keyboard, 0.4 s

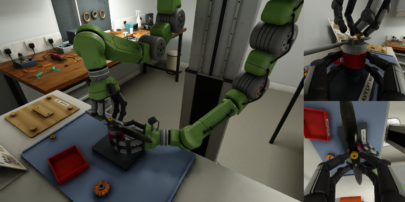R -133 386 465, 15 98 -12, 63 0 77, 22, tips 18 -19 147, 18 19 147, -18 17 146, -18 -17 146. L -121 463 464, -100 0 5, 5 0 100, 49, tips 18 32 146, 18 -33 146, -18 -34 146, -18 33 146. Base. Camera 549, 0 56 83, 100 0 0

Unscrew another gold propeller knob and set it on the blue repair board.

R> a12 r1 s5 e49 x1 ring 0 -1 0 L> x15
